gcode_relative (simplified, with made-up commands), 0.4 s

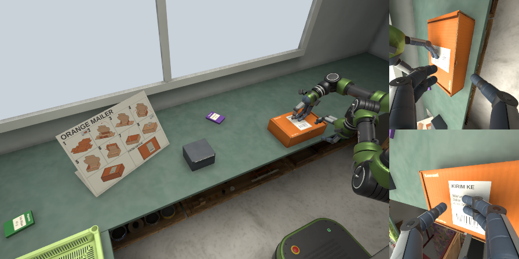R 557 -1 901, 0 47 -88, 1 -88 -47, 29, tips 0 -22 145, 12 23 148, -12 24 148. L 413 -15 926, 71 0 -70, -70 0 -71, 62, tips 0 40 146, 12 -39 147, -12 -39 147. Base. Camera -58 877 1685, 66 -31 -68, -43 -90 0

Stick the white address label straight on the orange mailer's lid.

T1 G91 G1 X22.1 Y18.0 Z7.6 A9.5 B0.0 C-0.4 S48.1
T1 M100 (index) 0.0 -2.1 0.6
T1 M100 (middle) 0.0 -3.8 0.2
T2 G91 G1 X-0.3 Y-0.5 Z0.0 A0.0 B0.0 C0.0 S65.8
